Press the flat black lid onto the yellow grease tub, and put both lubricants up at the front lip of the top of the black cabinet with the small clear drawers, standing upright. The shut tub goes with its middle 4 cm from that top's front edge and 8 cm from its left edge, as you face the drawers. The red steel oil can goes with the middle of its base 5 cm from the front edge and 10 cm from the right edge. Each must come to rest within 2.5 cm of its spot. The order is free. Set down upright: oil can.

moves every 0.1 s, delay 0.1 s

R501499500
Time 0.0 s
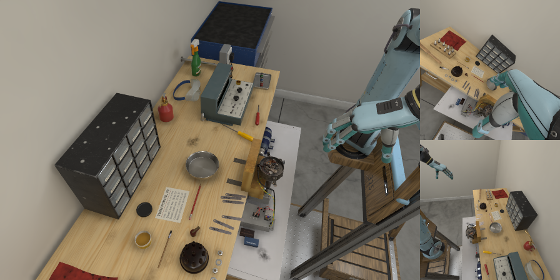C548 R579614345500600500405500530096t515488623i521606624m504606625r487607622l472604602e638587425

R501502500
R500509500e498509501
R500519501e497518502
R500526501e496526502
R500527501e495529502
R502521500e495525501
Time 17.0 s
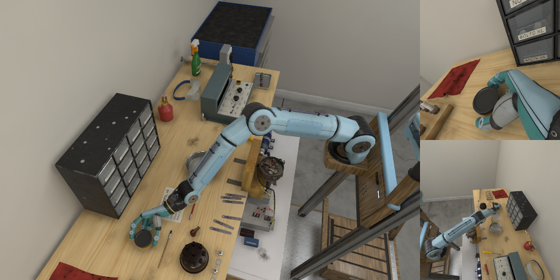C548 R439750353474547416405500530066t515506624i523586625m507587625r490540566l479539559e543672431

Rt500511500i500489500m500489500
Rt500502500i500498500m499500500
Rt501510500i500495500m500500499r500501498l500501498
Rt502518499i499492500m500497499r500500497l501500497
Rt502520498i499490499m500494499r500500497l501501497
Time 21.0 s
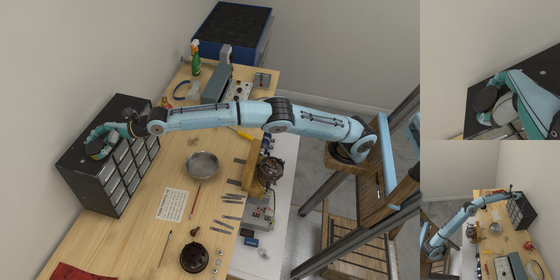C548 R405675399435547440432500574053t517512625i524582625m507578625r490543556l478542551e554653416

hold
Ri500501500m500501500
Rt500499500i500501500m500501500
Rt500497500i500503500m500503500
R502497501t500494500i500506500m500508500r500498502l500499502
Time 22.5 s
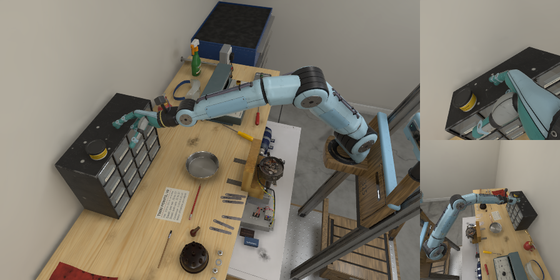C548 R432674414425543449443499582096t515487623i524605624m507606625r490540566l478540559e578624414

R571519532497520505500l501499501e545480460
R568522536497521506500e538487463
R561525541497522505500e528495468
R553529547498522504500e517501472
R543533552499522502500e504509474
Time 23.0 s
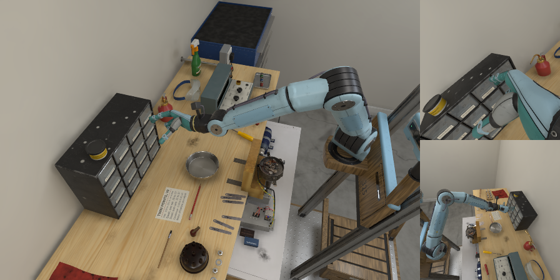C548 R456682429412536469467500594096t515487623i524605624m507606625r490540566l479539560e592618402

R533536556499522500500e493516476
R523538559500521499500e482523478
R514539561500520499500e473530481
R508540562500520498500
R503541563500519498500
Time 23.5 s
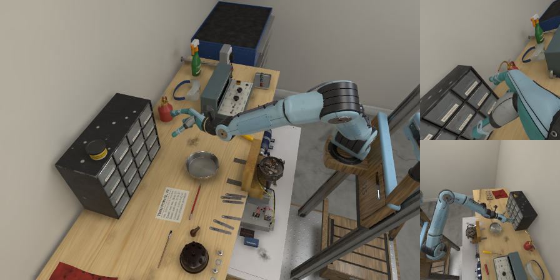C548 R464697452407536493493501600096t515487623i524605624m507606625r490540566l479539560e586626395

R501540563500519498500
R500541563500519498500
R500540563500519498500
R500541563500519498500
R499540562500519498500
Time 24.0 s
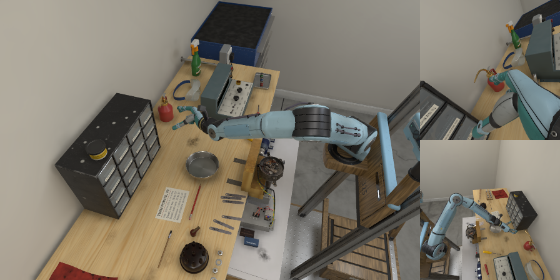C548 R464713477409539516517501598096t515487623i524605624m507606625r490540566l479539560e570644392

R499540561500518498500
R499539559500517498500
R500536555500516499500
R501532550499515499500
R501528543499513499500
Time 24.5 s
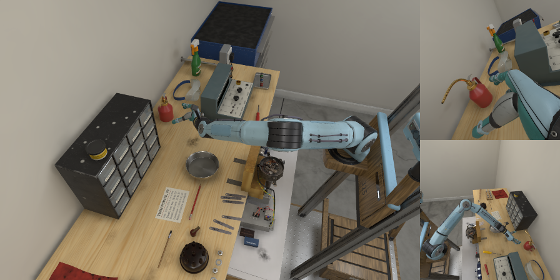C548 R463728499416541535539500592096t515487623i524605624m507606625r490540566l479539560e556658401

R501524537499511499500e481514534
R500519530500509499500
R501512520500506499500
hold
hold
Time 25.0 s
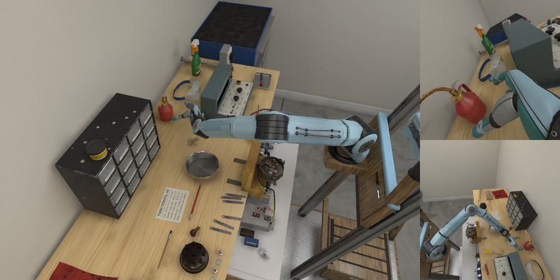C548 R463735511421542544549500587096t515487623i524605624m507606625r490540566l479539560e550662411

hold
hold
R501499500
R500499501
R494503504
R486508509
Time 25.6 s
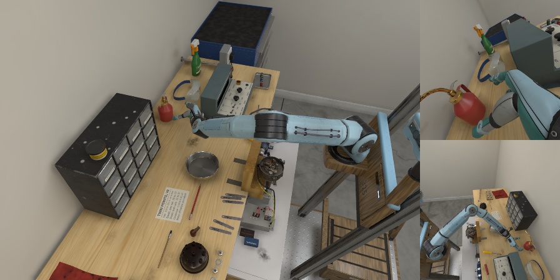C548 R463735511421542545549500587096t515487623i524605624m507606625r490540566l479539560e550663412

R477514514
R470516517
R467516520
R467513520
R469510519
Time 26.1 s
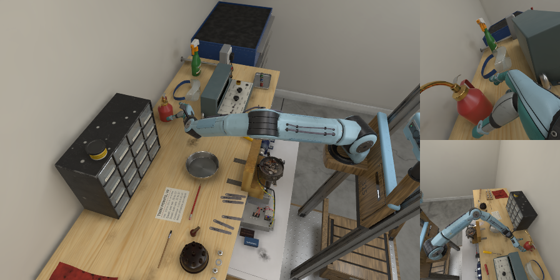C548 R451742518421542545549500587096t515487623i524605624m507606625r490540566l479539560e545670423

R473507517e490522529
R478504514
R483503511
R489501507
hold
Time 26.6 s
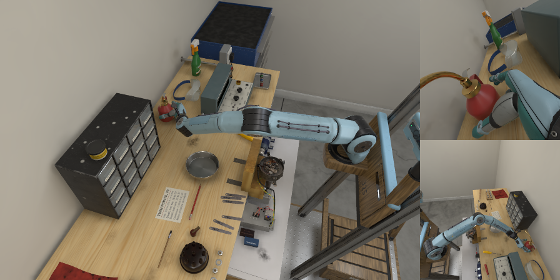C548 R443744523421542545549500587096t515487623i524605624m507606625r490540566l479539560e542677433

hold
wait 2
Rt500506501i500498500m500498500
Rt500510501i500495501m500495500
Rt500512501i500492501m500491500
Rt500511500i500491500m500490500
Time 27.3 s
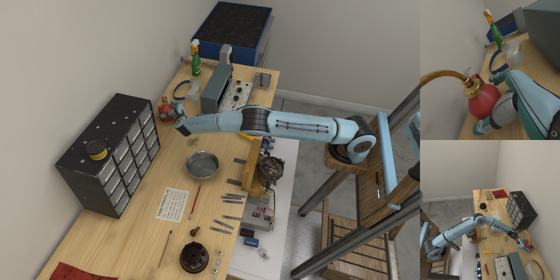C548 R443744523421542544549500587091t516495624i524601625m507602625r490540566l479539560e542677433

Rt500511500i500490500m500489500
Rt500501500i500490500m500490500
Ri500490500m500490500
Rt500510500i500498500m500498500
Rt501526499i499496501m500496500r500500498l500500498
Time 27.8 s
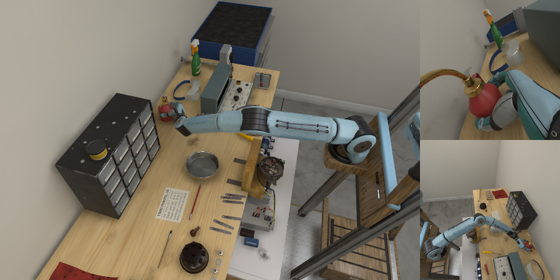C548 R443744523421542545549500587073t515500624i524587625m506588625r490540566l479539560e542677433

Rt502538496i499490501m500491499r500500497l500500497
R501497500t502537495i499484500m499485498r500500497l501500497
R501489500i499482499m499483497r500500497l501501497
R501477500r500500497
R500460498m500483498r500500497l500500498
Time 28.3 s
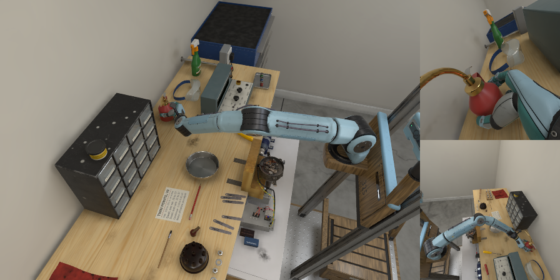C548 R443743523421543544549500587069t514506624i524590626m506591625r490540562l479540556e542676433

R500446496t505535494m500484498r500500497l500500498
R499435492500497500500e515456497
R498427488500493500500r500501497l500501498e518451494
R496423482500489500500
R495422477500487500500
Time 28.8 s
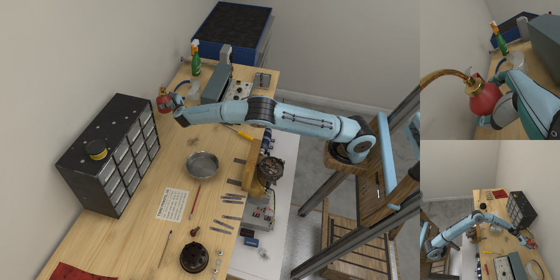C548 R441720520419542540545500590069t514506624i524591625m506591625r490541557l479541552e548660432

R494422474500486500500r499501499l500501499
R494423473500486500500
R494423473500486500500e530453500
R493424472500486501500r500502499
R493424472500485501500
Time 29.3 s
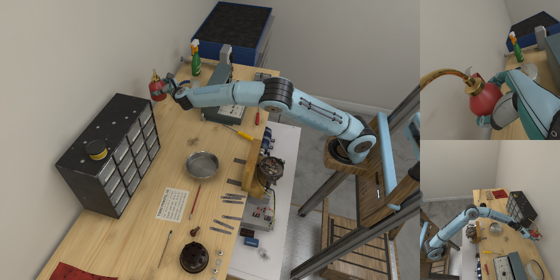C548 R439694510414543527529500596069t514506624i524591625m506591625r490541557l478542552e558641432

R492424470500485501500
R491429465500485500500
R488435457500485500500
R485450445500488500500
R482463436500491501500e507493489
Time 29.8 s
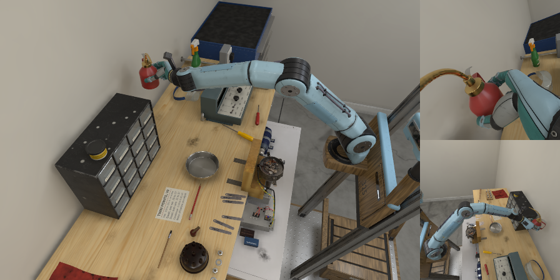C548 R434668497410543509511500599069t514506624i524591625m506591625r490543556l478542551e569628436

R480479428500494501500
R479490425500495500500
R479496426500496500500
R480499431500496500500
R482500436
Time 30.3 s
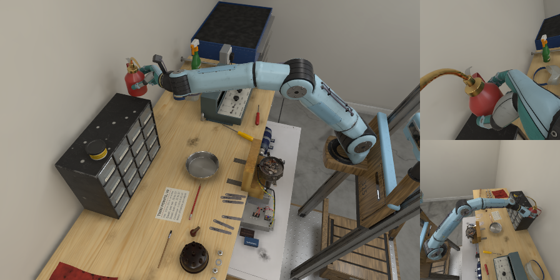C548 R427662470410543502503500600069t514506624i524591625m506591625r490543556l478542551e567630429

R485503445500497501500e489515479
R488509456e491515480
R492515468500498501500
R496518480
R499516490
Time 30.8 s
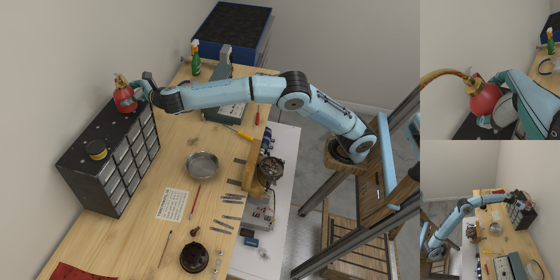C548 R421665452409542500500500600069t514506624i524591625m506591625r490543556l478542551e564636422

R501511495t505534495i498483500
hold
hold
hold
hold
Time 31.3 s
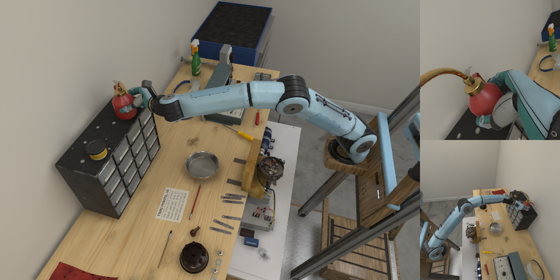C548 R421669450409542499499500600070t516506625i523591625m506591625r490543556l478542551e563637421

R501500500t502518499i499491500m500492499
R501499500t499500500i499500500m499500500
Ri500501500m500501500
Rt500499500
Ri500501500m500501500
R503498500500500500500t500499500
R509497500t500496500i500505500m500505500
R519496500t499490499i500507500m500508500r500499502l500498504
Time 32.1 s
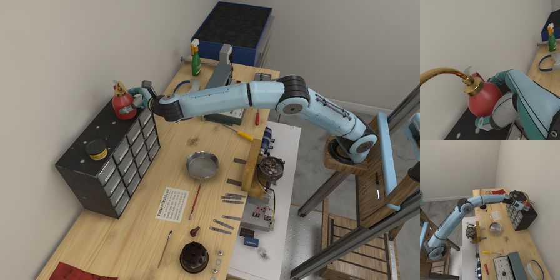C548 R421669450409542499499500600077t516502624i523595625m506594625r490543556l478542551e564636421

R531494500t500490499i500510499m500510500r500498506l500499503
R541492500t500490499i500508499m500509500r500499504l501498504
R549489500t500492499r500497504l501498503e540463487
R554488501r500498504l501498503e544462488
R554487500t500499500l500500502e545464491
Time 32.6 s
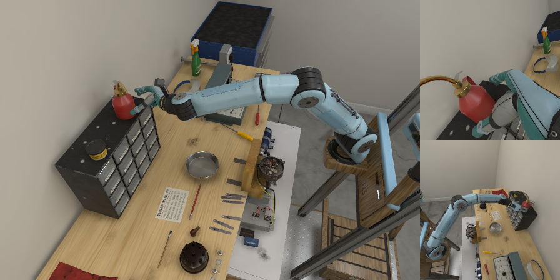C548 R435667450409542499499500600096t515487623i524606624m506606625r490539563l479538557e576625417

R551486500e543468495
R545487500r500501501l500501501
R538487500r500501501l500500501
R532489500r500501501l500500501
R525491500r500500501
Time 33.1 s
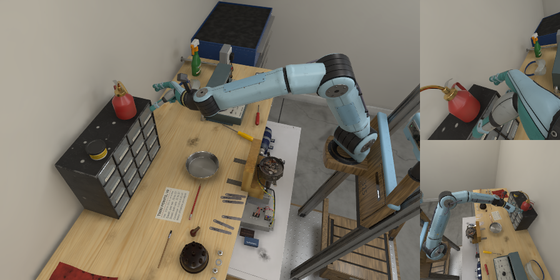C548 R451662450409542499499500600096t515488623i524606624m506606625r490540565l478539559e590614416

R517494501r500500501
R510496500
hold
hold
hold
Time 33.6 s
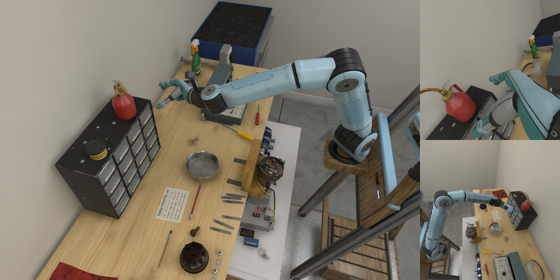C548 R456661450409542499499500600096t515488623i524606624m506606625r490540566l478539559e594612417

hold
hold
hold
hold
hold
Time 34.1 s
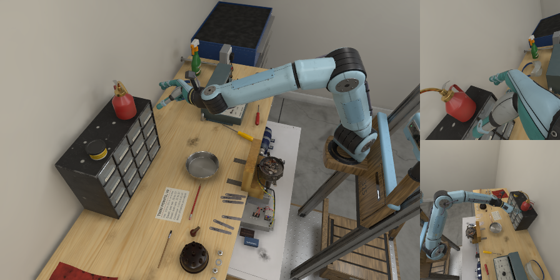C548 R456661450409542499499500600096t515488623i524606624m506606625r490540566l478539559e594612417

hold
hold
hold
hold
hold
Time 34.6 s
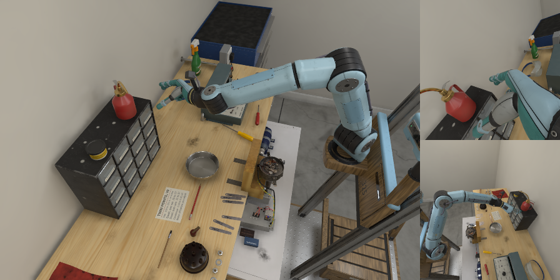C548 R456661450409542499499500600096t515488623i524606624m506606625r490540566l478539559e594612417

done
